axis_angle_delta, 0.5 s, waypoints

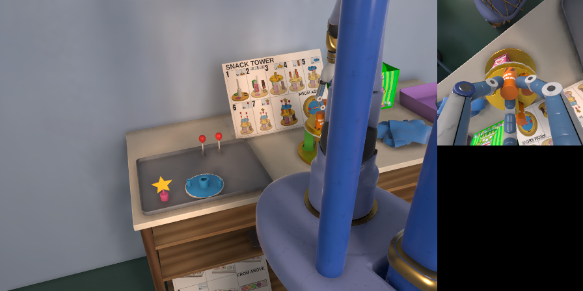R 341 -253 217, 0 1 -100, 98 17 0, 22, tips 0 -19 146, 16 9 146, -17 10 146. Base. Camera -362 517 711, 76 -39 -52, -50 -86 -7

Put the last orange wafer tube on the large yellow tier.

position: 1.0 -8.9 -1.3; rotation: -0.95 -0.14 -0.29 0.5; gripper: 0.7; thumb: 0.0 1.0 -0.4; index: -1.3 -0.8 -0.7; middle: 1.2 -0.7 -0.6
base: 0.0 0.0 0.0
